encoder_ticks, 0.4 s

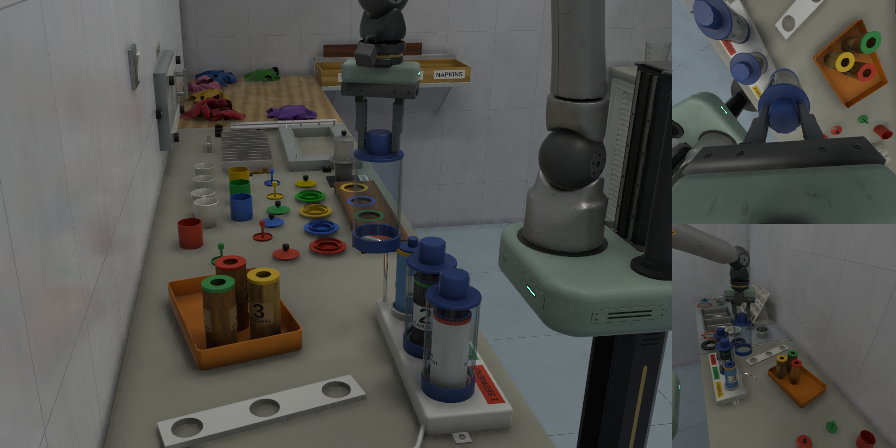R joints -31 2 -12 106 0 72 -50, 422 133 360, 1 0 -100, 94 -35 1, 41. Torso joints 580. Base. Camera 635 1209 660, -12 -92 -37, -99 13 0
1694,2069,1911,3258,2051,2863,1475,41,580,0,0,2048

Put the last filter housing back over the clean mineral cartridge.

1693,1961,1908,3352,2026,2874,893,32,580,0,0,2048
